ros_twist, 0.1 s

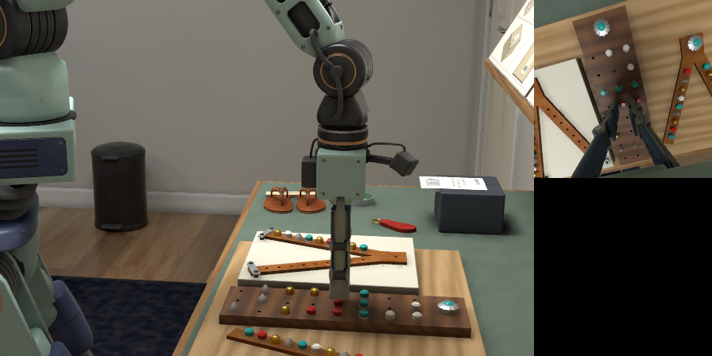R 436 -332 64, 0 -1 -100, -32 -95 1, 20. Base. Camera 119 -1340 498, 20 94 -27, 98 -21 0

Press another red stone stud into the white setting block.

twist: {linear: {x: -0.008, y: 0.003, z: -0.041}, angular: {x: 0.00, y: 0.00, z: 0.00}}
gripper: {position: 0.020}
cmd_vel: {linear: {x: 0.000, y: 0.000}, angular: {z: 0.00}}
